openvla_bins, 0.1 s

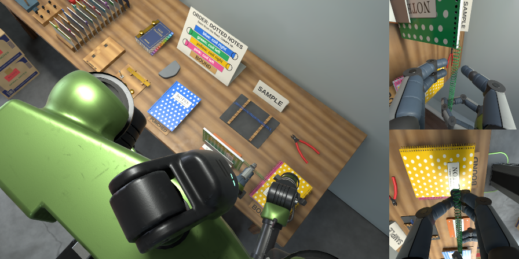R 306 227 1184, 0 34 94, -67 70 -25, 0, tips 0 0 142, 12 2 145, -12 3 145. L 209 149 1193, 60 -46 65, 31 -62 -72, 26, tips 0 22 145, 12 -21 146, -12 -21 146. Base. Camera 1336, -1 -35 -94

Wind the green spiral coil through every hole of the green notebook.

128 128 128 128 128 128 0 128 128 128 128 128 128 128 128 128 128 128 128 139 137 125 52 128 128 128 128 128 128 128 128 128 128 128 128
